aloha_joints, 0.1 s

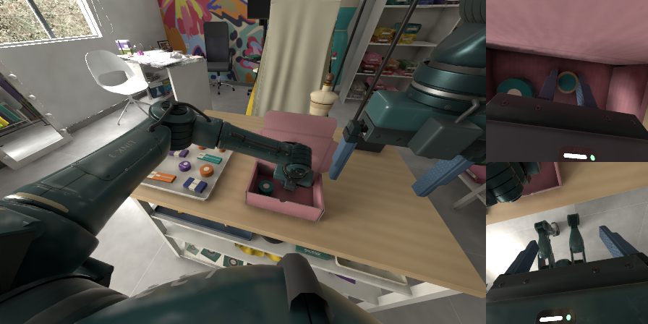R joints 121 41 -88 119 -58 98 -100, 327 -130 293, 0 0 -100, 0 -100 0, 110. L joints 89 7 -109 84 66 -66 81, 523 -36 21, 40 -4 -92, -10 -100 0, 32. Torso joints 296. Base. Head 16 42. Camera 110 23 480, 71 20 -67, 27 -96 0
[1.549, 0.114, -1.895, 1.466, 1.153, -1.146, 1.415, 0.30, 2.114, 0.721, -1.534, 2.072, -1.018, 1.711, -1.742, 1.00, 0.296, 0.000, 0.000, 0.000, 0.277, 0.738]

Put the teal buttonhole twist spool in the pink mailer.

[1.549, 0.114, -1.895, 1.467, 1.153, -1.146, 1.415, 0.41, 2.114, 0.721, -1.534, 2.072, -1.018, 1.711, -1.742, 1.00, 0.296, 0.000, 0.000, 0.000, 0.276, 0.738]
